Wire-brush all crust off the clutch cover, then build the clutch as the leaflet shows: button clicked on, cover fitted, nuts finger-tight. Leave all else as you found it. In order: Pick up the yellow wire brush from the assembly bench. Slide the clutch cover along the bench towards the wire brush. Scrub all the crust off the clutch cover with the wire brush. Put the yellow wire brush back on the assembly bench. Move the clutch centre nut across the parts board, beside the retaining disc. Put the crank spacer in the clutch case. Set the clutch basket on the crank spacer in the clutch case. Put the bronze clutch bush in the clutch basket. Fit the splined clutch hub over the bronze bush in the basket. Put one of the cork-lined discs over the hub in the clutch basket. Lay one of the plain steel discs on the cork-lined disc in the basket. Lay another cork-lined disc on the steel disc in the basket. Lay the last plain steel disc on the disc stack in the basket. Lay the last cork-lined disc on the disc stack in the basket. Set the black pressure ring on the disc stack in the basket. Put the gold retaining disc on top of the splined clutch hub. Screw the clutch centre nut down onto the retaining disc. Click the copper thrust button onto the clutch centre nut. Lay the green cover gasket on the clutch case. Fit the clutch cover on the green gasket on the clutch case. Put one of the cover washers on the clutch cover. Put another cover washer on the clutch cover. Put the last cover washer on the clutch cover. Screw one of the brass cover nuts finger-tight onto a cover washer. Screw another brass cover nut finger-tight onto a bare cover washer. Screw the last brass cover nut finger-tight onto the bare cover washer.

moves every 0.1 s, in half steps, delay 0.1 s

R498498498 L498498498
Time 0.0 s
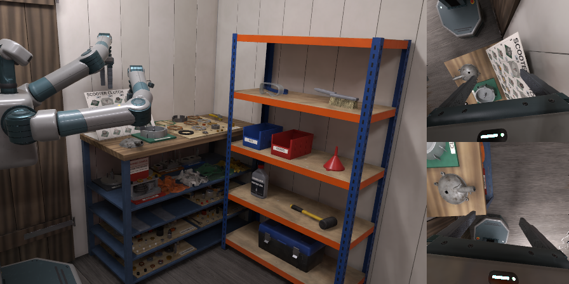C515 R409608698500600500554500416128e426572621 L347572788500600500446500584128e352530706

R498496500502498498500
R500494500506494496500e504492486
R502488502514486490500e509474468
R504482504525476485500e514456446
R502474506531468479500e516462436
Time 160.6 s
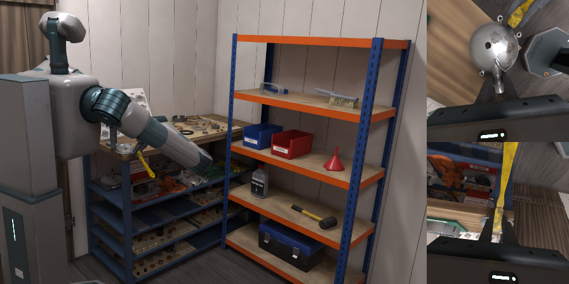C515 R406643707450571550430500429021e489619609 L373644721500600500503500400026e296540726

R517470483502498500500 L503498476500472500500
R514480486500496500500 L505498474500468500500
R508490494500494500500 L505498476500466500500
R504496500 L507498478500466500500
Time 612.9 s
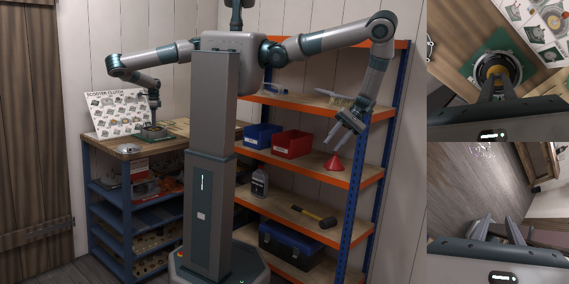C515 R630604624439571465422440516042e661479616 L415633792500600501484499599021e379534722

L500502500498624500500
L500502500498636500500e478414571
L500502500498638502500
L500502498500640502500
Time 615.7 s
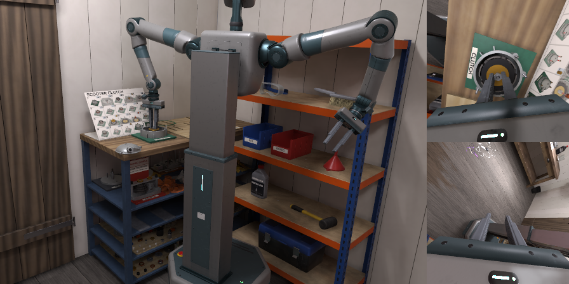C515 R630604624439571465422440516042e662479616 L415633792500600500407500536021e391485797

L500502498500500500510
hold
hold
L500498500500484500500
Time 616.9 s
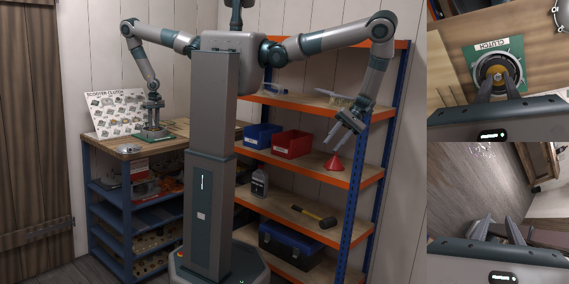C515 R630604624439571465422440516042e662478616 L415633792500600500431500427031e384487785

L500500500500364498500e472524431
L498498500500362498500
L500498500500362500500
L500498500500364500500
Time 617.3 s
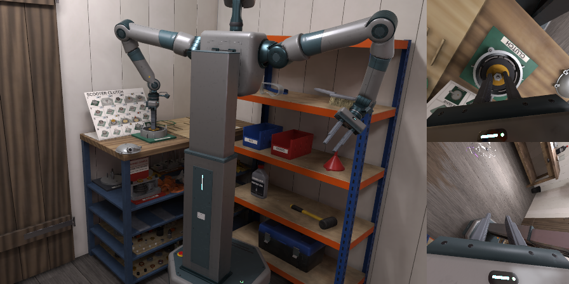C515 R630604624439571465422440516042e662479616 L415633792500600500511500401031e379491773

L500500500500364500500
L498500500500364500500
L500500500500362500500e483558409
L500500500502362500500
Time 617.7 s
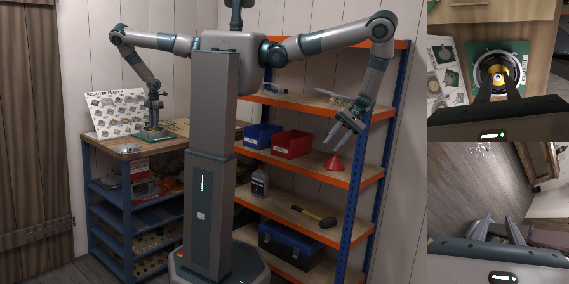C515 R630604624439571465422440516042e661479616 L415633792500600500583500444031e375499759

L500500498500362500500
L498500500500364500500e499574412
L498500500500364500500
L500500500500364500500
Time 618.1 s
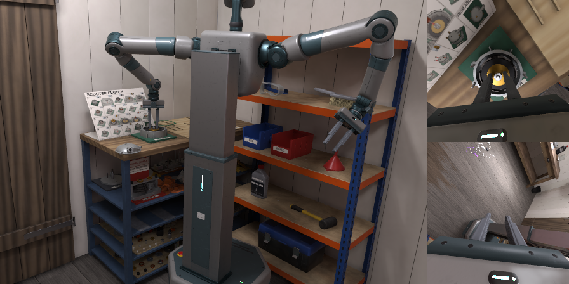C515 R630604624439571465422440516042e662478616 L415633792500600500596500528031e374511743

L500500500500362500500
L500500500500362500500e520588429
L500500500500362500500
L500500500500378500500
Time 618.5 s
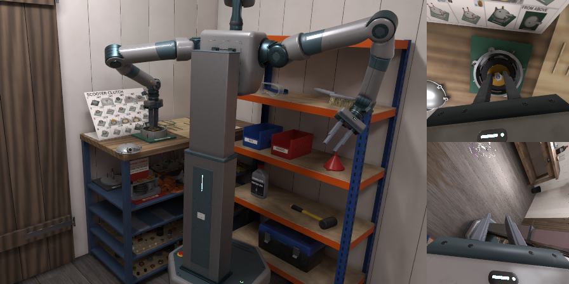C515 R630604624439571465422440516042e662479616 L415633792500600500540500592031e376526728

L500500500500422500500
L500502500498464502469e502512498
hold
hold
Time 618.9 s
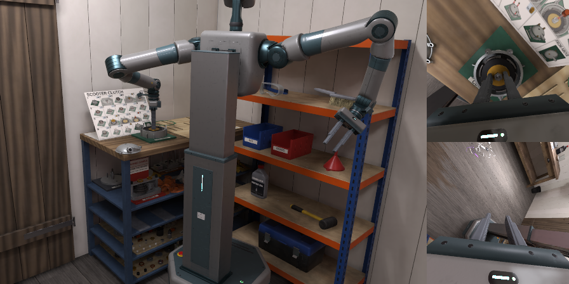C515 R630604624439571465422440516042e661478616 L415633792500600500485500599026e380536721

L500500498500502500500
L500500498500516500500
L500500498500556500500
L500502500500598500500
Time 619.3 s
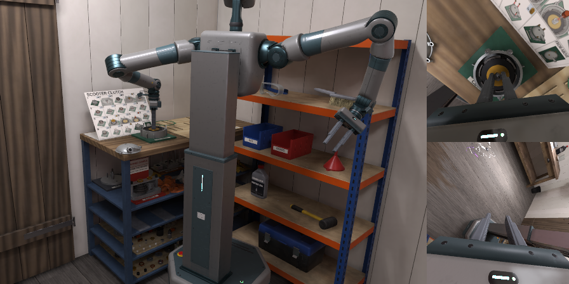C515 R630604624439571465422440516042e661479616 L415633792500600500486500599021e379535722

L500502500500622500500
L500502500500630500500e480416565
L500502500500632500500
L500502498498634500500e489424578
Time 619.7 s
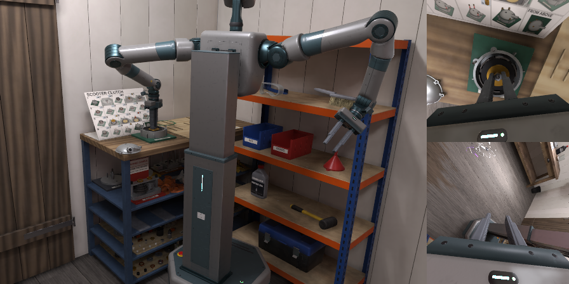C515 R630604624439571465422440516042e662479616 L415633792500600501551500586021e375522732

L500502498498634500500
L500502498500634500500
L500502498500632502500
L500502498500632502500
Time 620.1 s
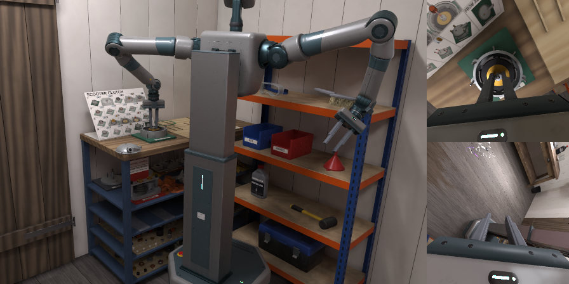C515 R630604624439571465422440516042e661479616 L415634793500600501598499520021e374508746

L500502498498634502500
L500502498498634502500e515452585
L500502498498634502500
L500502498498632502500
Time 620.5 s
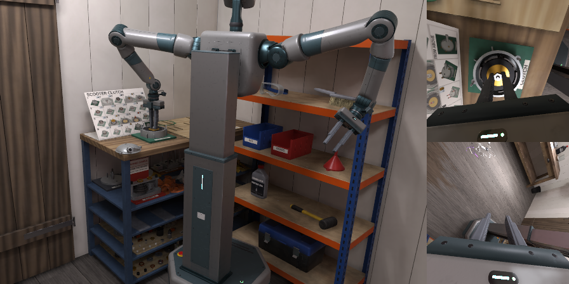C515 R630604624439571465422440516042e661479616 L415634793500600501581500441021e376497761

L498502498500632502500
L498502498500632502500
L498502498500632502500
L498502498500632502500
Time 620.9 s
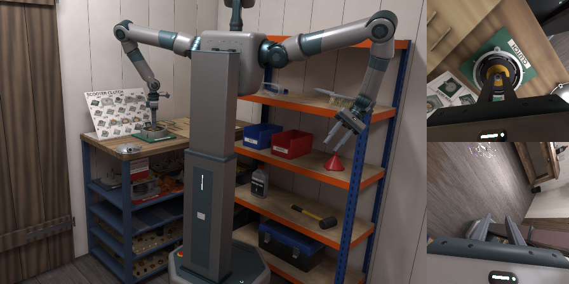C515 R630604624439571465422440516042e662479616 L415634792501600500511500401021e380491775

L498502498500630502500
L498502498500630502500
L498502498500630502500
L498502498500632502500
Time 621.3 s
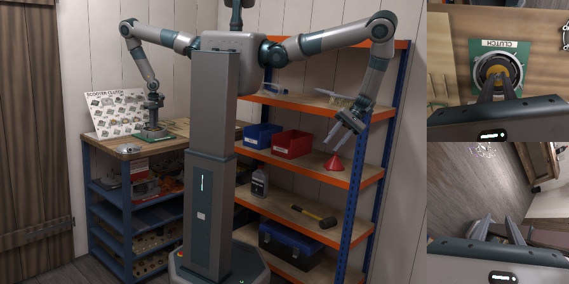C515 R630604624439571465422440516042e661479616 L415634792501600500434501425021e384487786

L498502498500632502500
L498502498500618502500
L498502498500578500500
L498502500500538500500
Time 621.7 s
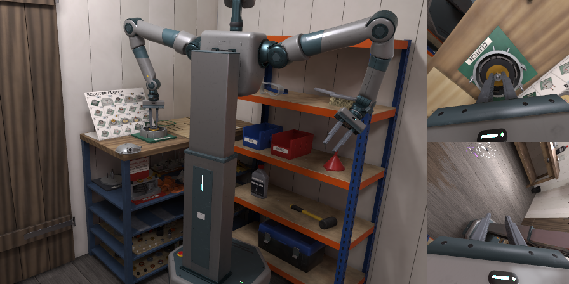C515 R630604624439571465422440516042e662479616 L415634792500600500400500494023e389486794

hold
hold
L500500500500502500515
L500500500500502500507
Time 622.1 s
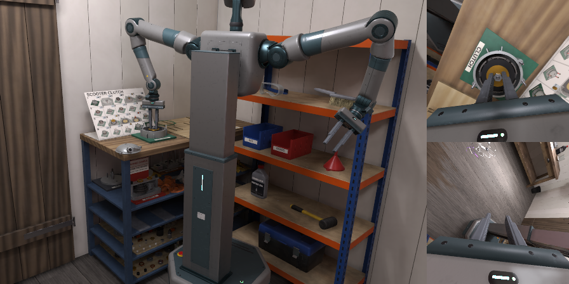C515 R630604624439571465422440516042e661479616 L415634792500600500400500510024e390486796

hold
hold
hold
L500494500500498500500
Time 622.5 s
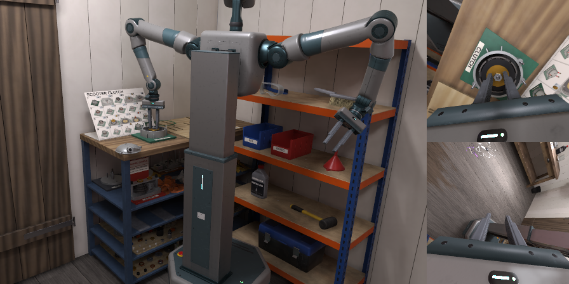C515 R630604624439571465422440516042e661479616 L415634792500600500401500510031e390486796

L498486500500494500500e496490486
L498476500500476500500e489480468
L498468500500452500500e482474449
L500466498500424500500e480474443
